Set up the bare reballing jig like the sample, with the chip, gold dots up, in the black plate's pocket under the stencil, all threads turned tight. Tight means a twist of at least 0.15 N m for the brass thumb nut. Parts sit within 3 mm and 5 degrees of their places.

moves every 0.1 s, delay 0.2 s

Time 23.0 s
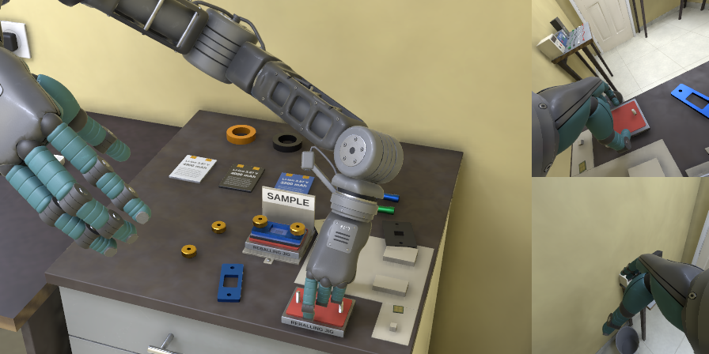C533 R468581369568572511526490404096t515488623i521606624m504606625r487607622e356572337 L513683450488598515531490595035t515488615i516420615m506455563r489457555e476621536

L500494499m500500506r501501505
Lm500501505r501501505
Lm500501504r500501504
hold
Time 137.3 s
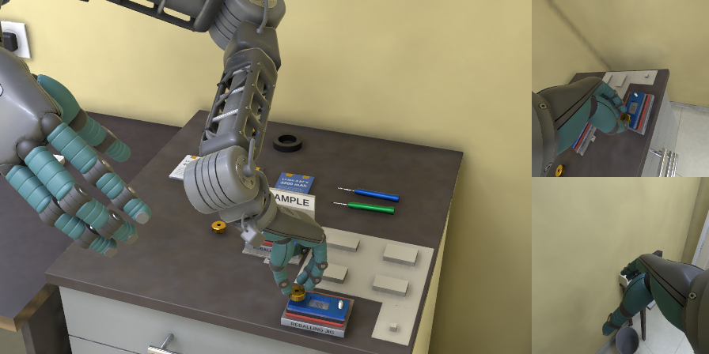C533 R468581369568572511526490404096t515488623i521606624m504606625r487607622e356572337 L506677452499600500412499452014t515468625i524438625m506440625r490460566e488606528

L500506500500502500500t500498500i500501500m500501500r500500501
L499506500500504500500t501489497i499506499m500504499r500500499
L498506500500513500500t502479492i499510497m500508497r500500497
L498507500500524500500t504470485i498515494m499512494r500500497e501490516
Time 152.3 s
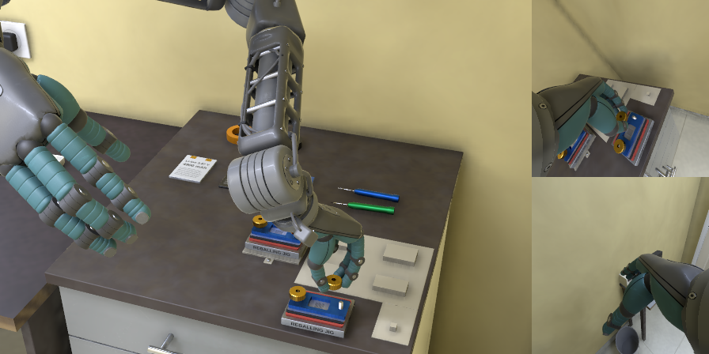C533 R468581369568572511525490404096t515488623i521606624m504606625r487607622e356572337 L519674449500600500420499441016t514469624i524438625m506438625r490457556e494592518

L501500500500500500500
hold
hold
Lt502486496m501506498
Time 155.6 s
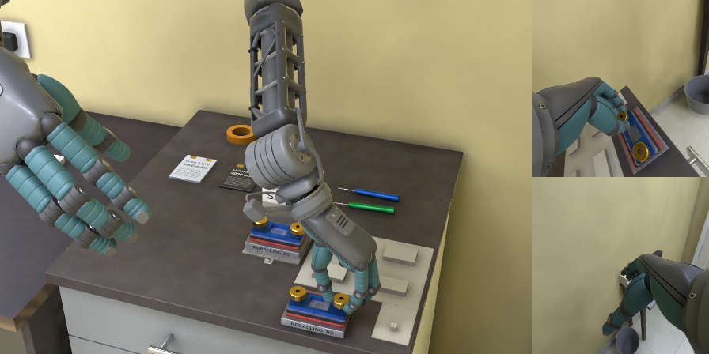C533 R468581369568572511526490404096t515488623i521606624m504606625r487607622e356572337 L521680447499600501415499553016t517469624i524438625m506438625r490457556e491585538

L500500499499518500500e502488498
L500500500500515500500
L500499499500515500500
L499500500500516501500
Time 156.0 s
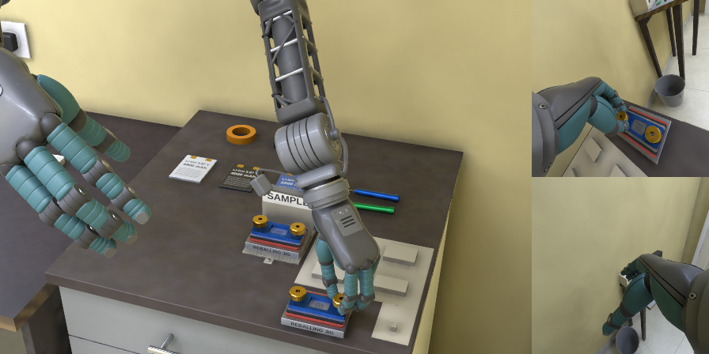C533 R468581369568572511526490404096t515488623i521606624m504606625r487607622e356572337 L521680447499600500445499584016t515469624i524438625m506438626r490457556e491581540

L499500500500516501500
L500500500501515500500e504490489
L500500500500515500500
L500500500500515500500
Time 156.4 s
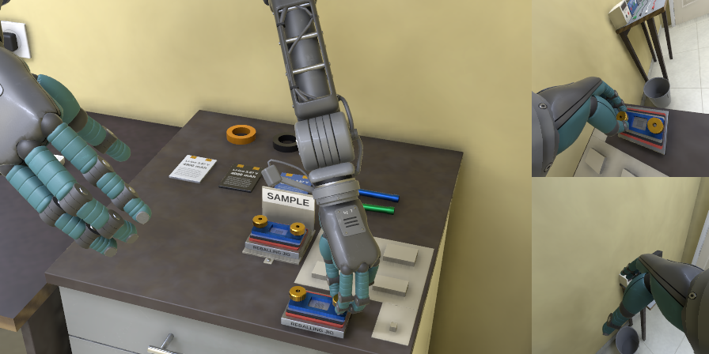C533 R468581369568572511526490404096t515488623i521606624m504606625r487607622e356572337 L521680447498600500465499594016t515469624i524438625m506438626r490457556e493574536

L500500500500516500500
L500500500500516500500e495521510
L500499500500516500500
L500499500500516500500e497517503
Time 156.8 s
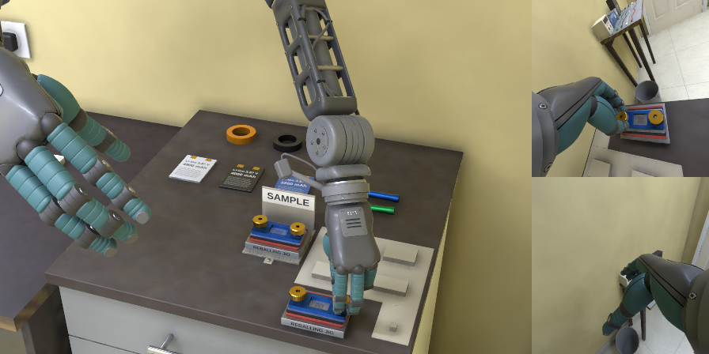C533 R468581369568572511526490404096t515488623i521606624m504606625r487607622e356572337 L521680447499600501485499599016t515469624i524438625m506438626r490457556e492578537

L500500500500517500500
L500500500500527500500e498523494
L500500500500541500500
L500500500500551501500
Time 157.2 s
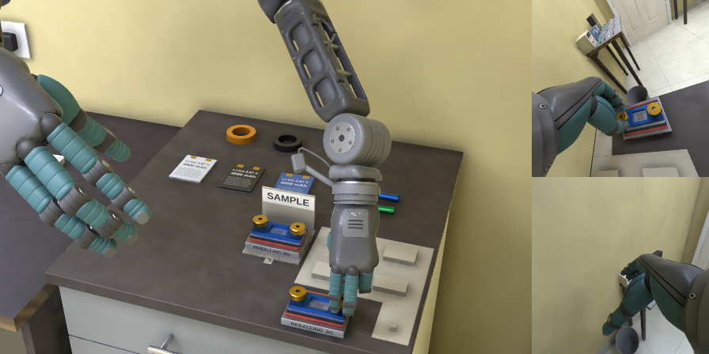C533 R468581369568572511526490404096t515488623i521606624m504606625r487607622e356572337 L521680447499600501508499600016t515469624i524438625m506438626r490457556e491585538

L500500500500555500500
L500500500500557500500
L500500500500558500500t500486496i499508498m500506497e504507440
L500500500501558500500
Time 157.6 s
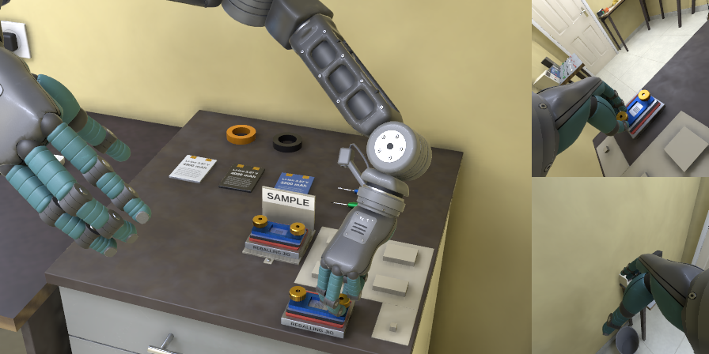C533 R468581369568572511526490404096t515488623i521606624m504606625r487607622e356572337 L521680447499600501559500581016t515469624i524438625m506438626r490457556e492594526

L500499500501558500500
L500500500501558500500
L500500500501558499500e495493459
L500499500501551499500
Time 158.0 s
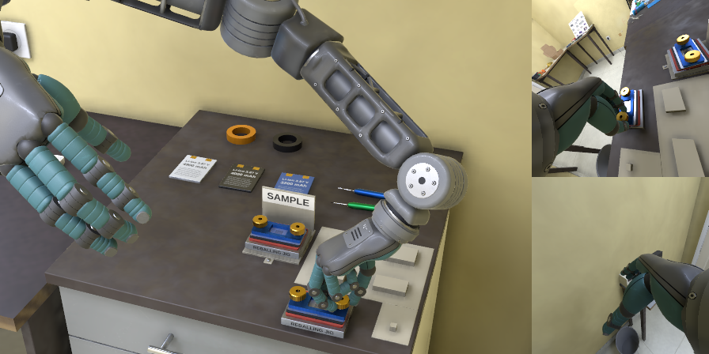C533 R468581369568572511526490404096t515488623i521606624m504606625r487607622e356572337 L522680447499600500600501503016t515469625i524439626m506438625r490457556e492597503

L500499500501540499500
L500499500501525500500
hold
L501499501500503499500
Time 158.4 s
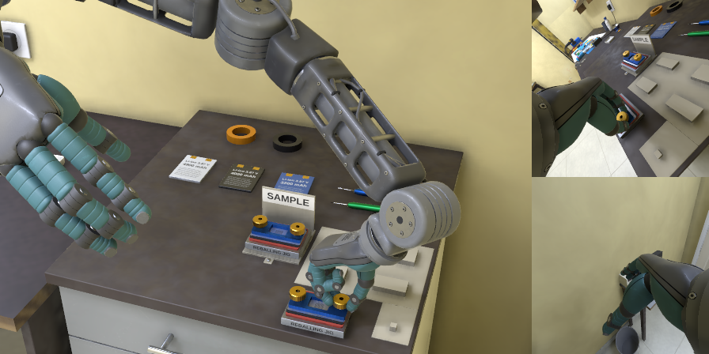C533 R468581369568572511526490404096t515488623i521606624m504606625r487607622e356572337 L522680447500600500579501438016t515470625i524439626m506438625r490457556e491595491

L501499501
hold
Lt500486496i499507497m500505498
Lt500493498i499503499m500502499
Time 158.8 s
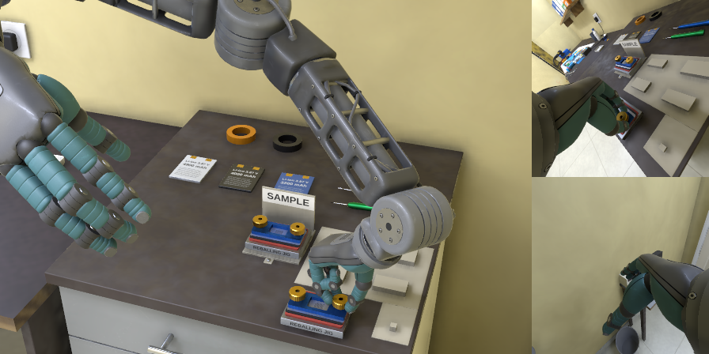C533 R468581369568572511526490404096t515488623i521606624m504606625r487607622e356572337 L521680447499600500572501430016t515470625i524439626m506438625r490457556e490595490

Lt500501500i500499500m500499500
L501498501500492499500t500503500i500498500m500498500
L501499501500481500500t500504500i500496500m500496500e500499505
L501500501500467500500t500504500i500496500m500496500
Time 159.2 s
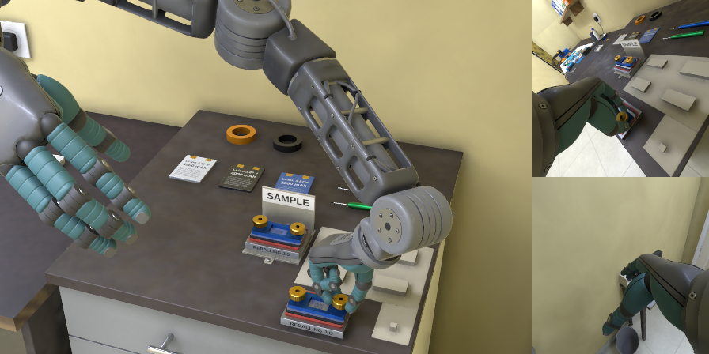C533 R468581369568572511526490404096t515488623i521606624m504606625r487607622e356572337 L521680447500600500572500430017t515470625i524439625m506438625r490457556e491595491

L500500500501454500500
L499501501500446500500t500501500i500497500r500502504e506503534
L500501501500444500500r500501505
L500500501500443500500t500499500i500499500r500501505
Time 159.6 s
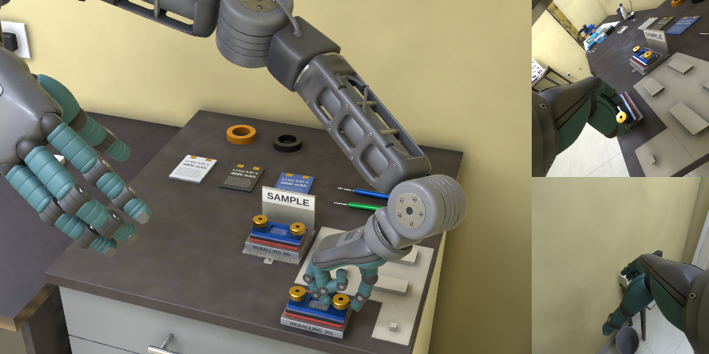C533 R468581369568572511526490404096t515488623i521606624m504606625r487607622e356572337 L522679447500600501594500467026t515475625i524434626m506433625r490457556e491596495

L500500500500443500500r500501506e502495558
L499500500499443499500r500501505
L499500500499443499500r500501504
L499499500499445500500r500500502e493487551
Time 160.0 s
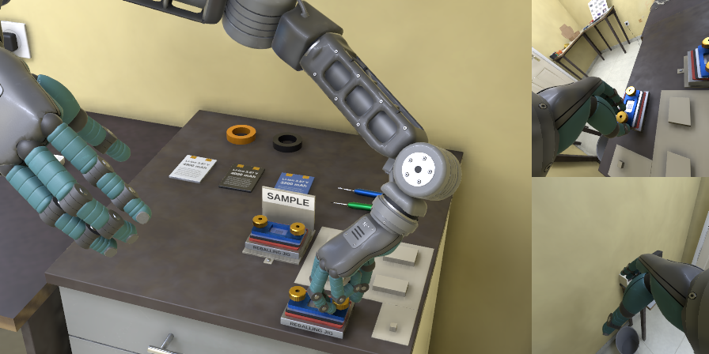C533 R468581369568572511526490404096t515488623i521606624m504606625r487607622e356572337 L522680447500600502590499545027t515474625i524432626m506433625r490459561e493595514

L499499500499448500500
L500500499499454499500r500500501e495480529
L499500499499465500500
L499499499499475500500
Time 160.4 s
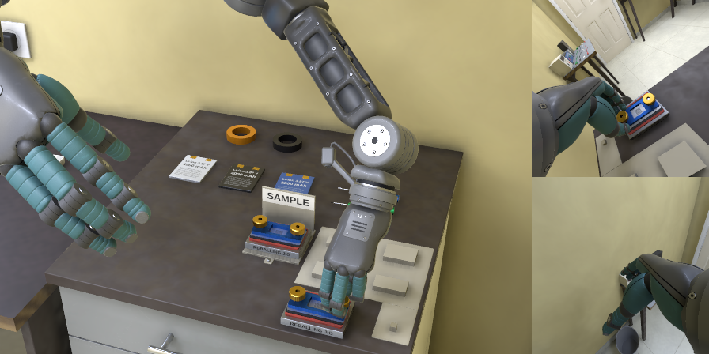C533 R468581369568572511526490404096t515488623i521606624m504606625r487607622e356572337 L522679447499600502533499595027t515474625i524432626m506433625r490460565e491590535

L499500500500479500500
L499500500500479500500
L499500500500479500500
L499500500500479500500
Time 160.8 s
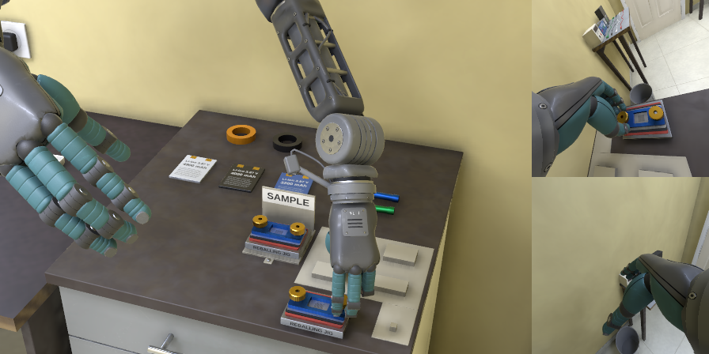C533 R468581369568572511526490404096t515488623i521606624m504606625r487607622e356572337 L521680447499600501495499600027t515474625i524432626m506433625r490460566e490584540

L500500500500479500500
L500500500500479500500
L500500500500478500500
L501500499500478500500
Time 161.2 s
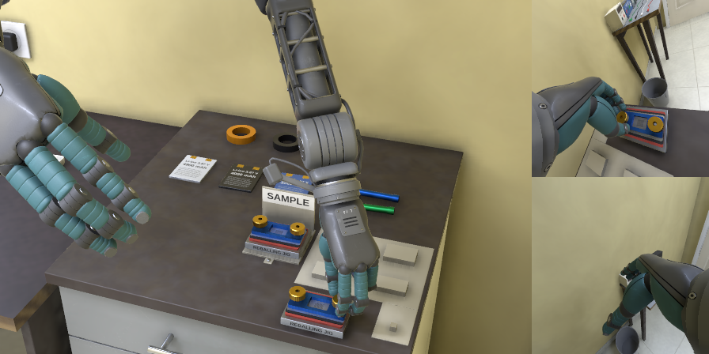C533 R468581369568572511526490404096t515488623i521606624m504606625r487607622e356572337 L521680447499600501463499593027t515474625i524432626m506433625r490460566e490581541

L501500499500473500500
L501500499500464500500
L500500500500456499500
L500499499500450499500e505516477
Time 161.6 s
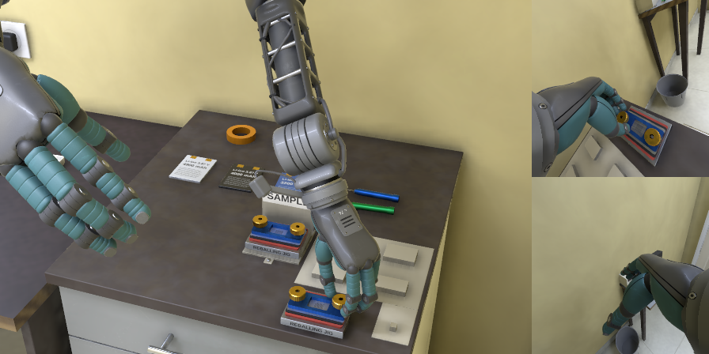C533 R468581369568572511526490404096t515488623i521606624m504606625r487607622e356572337 L521680447498600501439499580027t515474625i524432626m506433625r490460566e489586542

L500499498500446499500
L501499498500444499500e508515459
L500501500500443500500
L500500500500442500500
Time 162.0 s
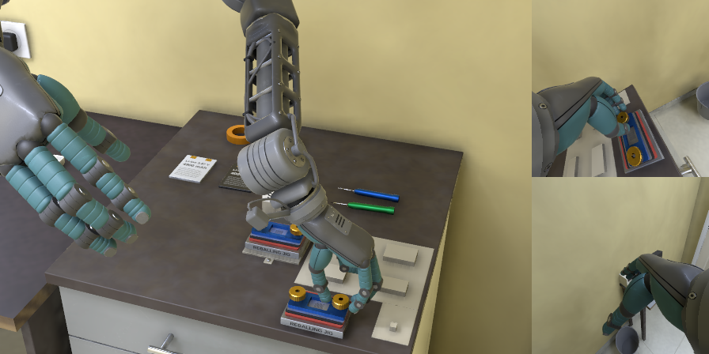C533 R468581369568572511526490404096t515488623i521606624m504606625r487607622e356572337 L521679447499600500402499519027t515474625i524432626m506433625r490460566e491592534

L500501500501444500500e500516456
L499501499501454500500
L499500499501466501500
L499500501501481501500
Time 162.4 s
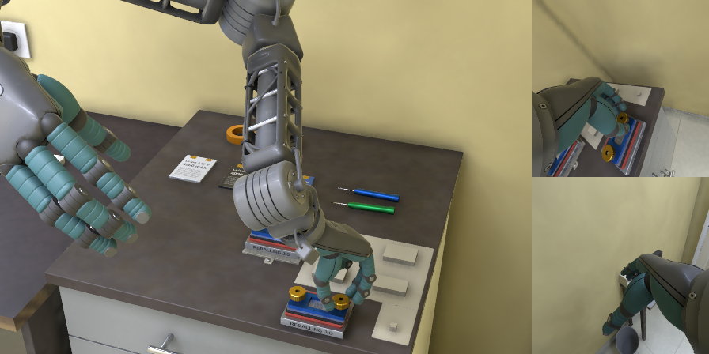C533 R468581369568572511526490404096t515488623i521606624m504606625r487607622e356572337 L522679447500600499418500443027t515474625i524432626m506433625r490460566e492599517

hold
hold
hold
hold
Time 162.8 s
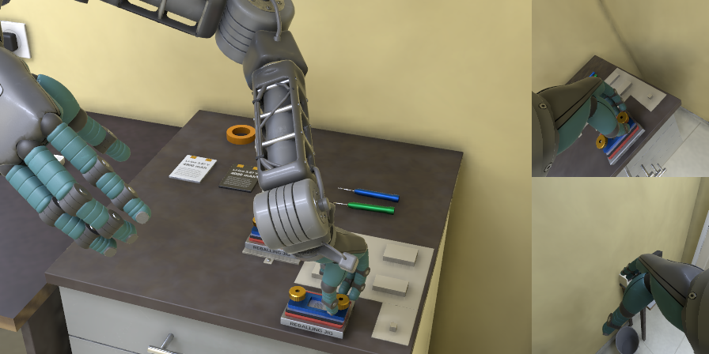C533 R468581369568572511526490404096t515488623i521606624m504606625r487607622e356572337 L521679447500600500440500420027t515474625i524432626m506433625r490460566e491602510

L500501500t500494500i500506500m500505500
hold
L500501500500501500500t500494500i500506500m500505500
Lt500500499i500506500m500506500
L500500500500502500500t501496499i499503499m500502499
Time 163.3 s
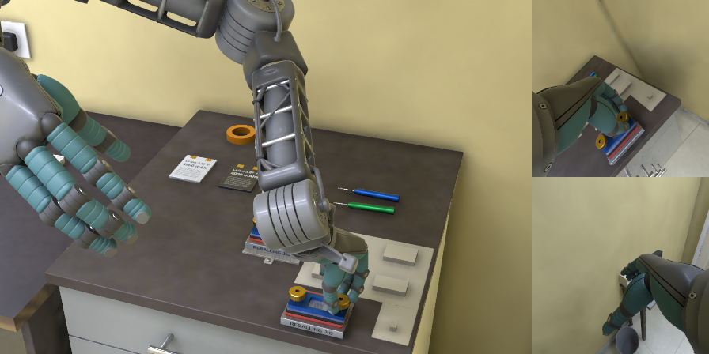C533 R468581369568572511526490404096t515488623i521606624m504606625r487607622e356572337 L521680447500600500440500420019t515471625i524437626m506436626r490460566e491602510

L500500500500504500500t501490497i499504498m500504498r500500498
L500501499500514500500t502483496i498505498m500505497r500500497
L500501499500526500500t501483495i499506498m500506497
L500500500499541500500i499507498m499507497r500500497
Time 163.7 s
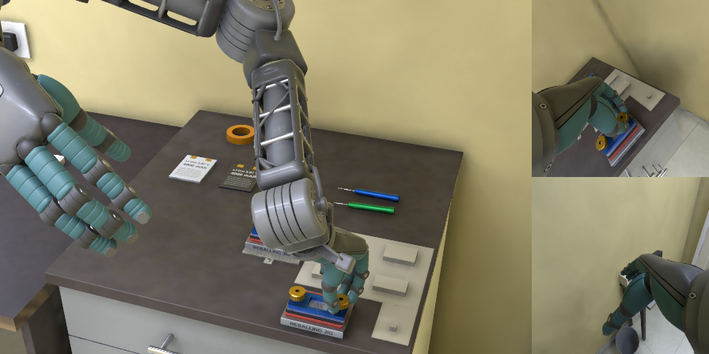C533 R468581369568572511526490404096t515488623i521606624m504606625r487607622e356572337 L521680447500600500436500423017t515470625i524439625m506438625r490460565e491602511

L501500500499552501500r500500497e502481540
L501500500500559500500
L500500500500561500500r500500497
L500500500499561500500e493482544
